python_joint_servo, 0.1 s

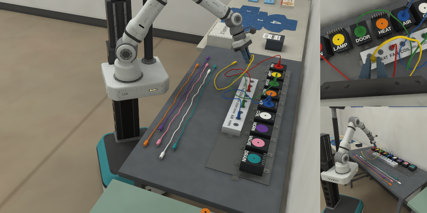R joints -76 28 97 -35 36 65, 284 598 165, 42 30 -86, 59 -81 0, 12. Torso joints 479. Base. Camera 1651 -252 994, -78 21 -59, 26 96 0
arm.servo_j([-1.328, 0.485, 1.687, -0.604, 0.627, 1.131])
arm.gripper.move(0.012)
torso.move(0.479)
base.move(0.000, 0.000, 0.000)

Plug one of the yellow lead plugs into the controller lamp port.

arm.servo_j([-1.369, 0.567, 1.665, -0.786, 0.617, 1.397])
arm.gripper.move(0.000)
